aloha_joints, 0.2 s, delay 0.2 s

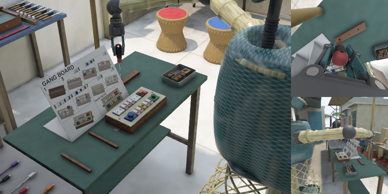R joints 102 45 71 79 -61 -83 -92, 835 -278 975, -19 26 -95, -84 -54 2, 30. Torso joints 641. Base. Camera -110 1146 1905, 39 -71 -59, -88 -47 -2
[1.779, 0.777, 1.242, 1.381, -1.061, -1.455, -1.613, 0.27, 0.641, 0.000, 0.000, 0.000]

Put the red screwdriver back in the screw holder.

[1.743, 0.776, 1.246, 1.348, -1.018, -1.446, -1.656, 0.00, 0.641, 0.000, 0.000, 0.000]
